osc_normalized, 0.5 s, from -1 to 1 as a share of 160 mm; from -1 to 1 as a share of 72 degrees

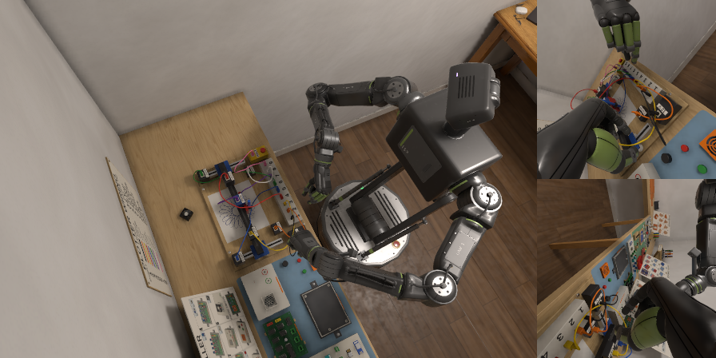R 460 -64 169, 68 5 -73, -8 100 0, 9, tips 15 30 125, 15 64 126, 6 44 74, -10 40 67, -21 39 60. L 574 84 169, 26 -4 -96, 14 99 0, 10, tips 15 -29 124, 15 -65 125, 6 -44 74, -10 -40 66, -21 -39 60. Base. Camera 816 264 1424, -19 -33 -92, -90 43 3

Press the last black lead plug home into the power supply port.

[-0.097, -0.731, 0.247, -0.002, 0.016, -0.029, 0.82, 0.000, 0.000, 0.000, 0.000, 0.000, 0.000, 0.000, 0.000, 0.000, 0.000, 0.000, 0.000, 0.000, 0.000, 0.000, -0.519, 0.376, 0.207, -0.023, -0.155, -0.009, 0.78, 0.000, 0.000, 0.000, 0.000, 0.000, 0.000, 0.000, 0.000, 0.000, 0.000, 0.000, 0.000, 0.000, 0.000, 0.000, 0.000, 0.000, 0.000]
